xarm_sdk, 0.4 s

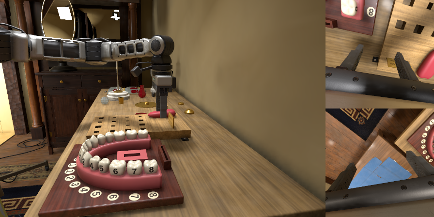R 395 -81 287, 0 0 -100, 0 100 0, 110. L 472 474 111, 0 0 -100, -61 79 0, 70. Base. Camera 779 -109 298, -44 86 -26, 89 46 1
right.set_servo_cartesian([395.4, -81.4, 287.4, 179.9, 0.0, 180.0])
right.set_gripper_position(850)
left.set_servo_cartesian([472.1, 474.2, 111.0, 180.0, 0.0, -142.5])
left.set_gripper_position(539)
base.move(0.0, 0.0, 0.0)

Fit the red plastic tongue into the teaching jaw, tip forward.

left.set_servo_cartesian([433.4, 565.0, 105.7, 179.8, 0.0, -142.5])
